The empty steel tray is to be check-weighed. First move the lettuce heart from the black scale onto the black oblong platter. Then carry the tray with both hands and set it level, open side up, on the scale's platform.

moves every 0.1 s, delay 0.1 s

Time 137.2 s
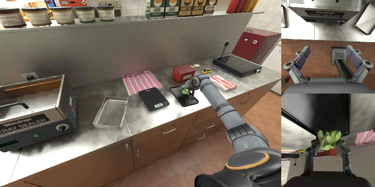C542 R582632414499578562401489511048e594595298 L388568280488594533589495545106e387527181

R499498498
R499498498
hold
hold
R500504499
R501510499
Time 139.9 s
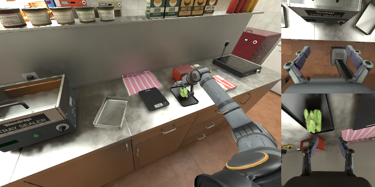C542 R566620409486578561401491488063e596593298 L388568281488594533589495545106e387527181

R438502492502475499500
R438502491501475499497
R438502491502475500500
R438502491501475500497
R439502491501476499500
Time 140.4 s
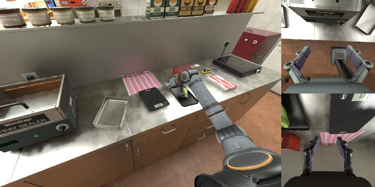C542 R541621406467577554411493455053e585602301 L388568280488594533589495545106e387527181

R439502491501476499497
R439503491501476499500
R439503491502475499497
R438502491502475499500
R439502490502475499497
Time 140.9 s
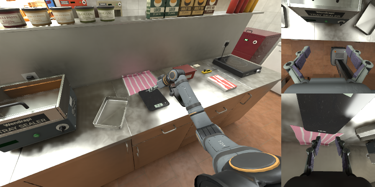C542 R516623402452577542431496428047e567607305 L388568280488594533589495545106e388527181

R439502490501476499500
R439502490501476499497
R439502491501476499500
R440502491501475499497
R440502490501475499500
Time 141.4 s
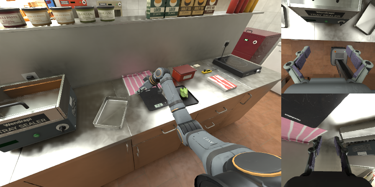C542 R492624398442577524459498409037e548605310 L388568280488594533589495545106e388527181

R442502491502476499500
R448501491502479500500
R456501492501482500497
R469500494501487500500
R479500495501491500500
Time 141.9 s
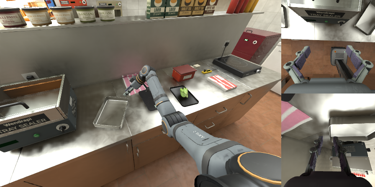C542 R472626395437578508487499401034e534596315 L388568280488594533589495545106e388527181

R490499497
hold
R500499499500500500500
hold
hold
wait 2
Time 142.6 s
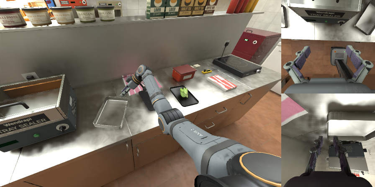C542 R468626394437578506490500400034e532595315 L388568280488594533589495545106e388527181

hold
R503499500
hold
R503499500
hold
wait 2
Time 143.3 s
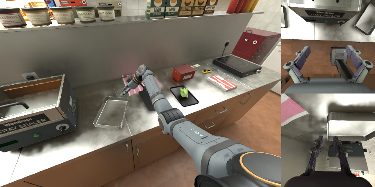C542 R469626395437578506490500400034e532595315 L388568280488594533589495545106e388527181

R499507499
R497516499
R494525499
R494529500
R495529500
R497526499
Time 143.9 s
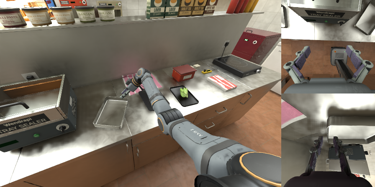C542 R467634395437578506491500400034e530594315 L388568280488594533589495545106e388527181

R499521499
R500516499
hold
hold
hold
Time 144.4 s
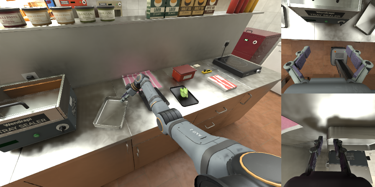C542 R466641395437578506491500400034e530594315 L388568280488594533589495545106e388527181

R502499499500501500466
hold
hold
hold
hold
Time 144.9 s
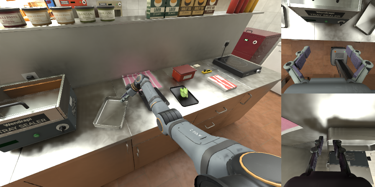C542 R466642395437578506490500401020e530595315 L388568280488594533589495545106e388527181

hold
hold
hold
hold
hold
